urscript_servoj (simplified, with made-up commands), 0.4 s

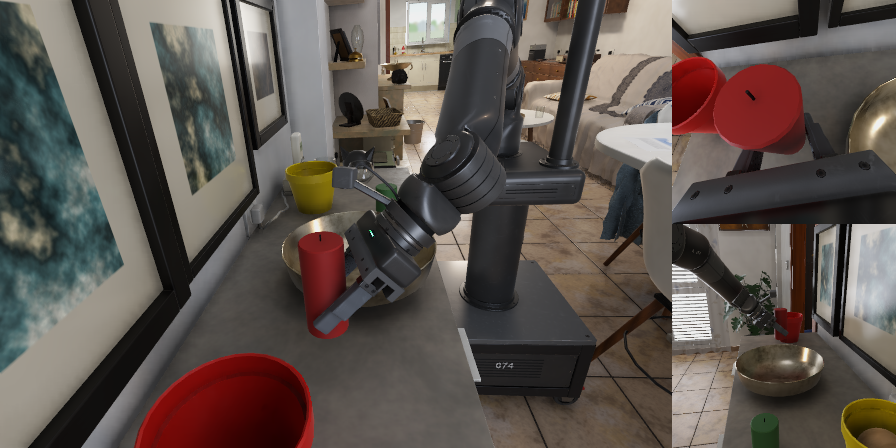R joints -68 64 5 55 117 -49 94, 464 761 843, 72 18 -67, 24 -97 0, 51. Camera 400 1119 1123, 10 -90 -43, -99 -9 -6
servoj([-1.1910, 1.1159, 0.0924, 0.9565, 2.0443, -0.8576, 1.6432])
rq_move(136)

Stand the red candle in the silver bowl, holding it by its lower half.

servoj([-1.1978, 0.8228, -0.0012, 1.4588, 1.9015, -0.6373, 1.8308])
rq_move(158)
